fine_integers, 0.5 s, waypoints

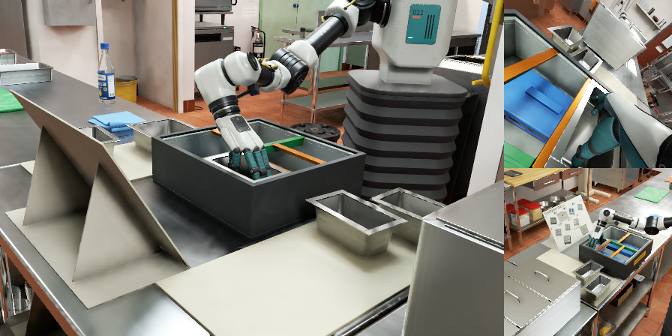R 529 -492 987, -3 -2 -100, 74 67 -4, 96, tips 12 -7 124, 24 118 119, 4 91 125, -14 119 118, -19 34 62. Base. Camera 1555 -498 1395, -94 2 -35, 0 100 4
52892,-49181,98683,-12702,-28520,507,9593,1178,-652,12394,2361,11827,11853,426,9055,12520,-1446,11889,11769,-1864,3353,6222,0,0,0

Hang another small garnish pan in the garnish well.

52851,-49222,98576,-12713,-28492,581,8592,1317,-248,12482,2061,10927,12253,428,9053,12524,-1248,10988,12071,-1839,3333,6233,55,18,-1
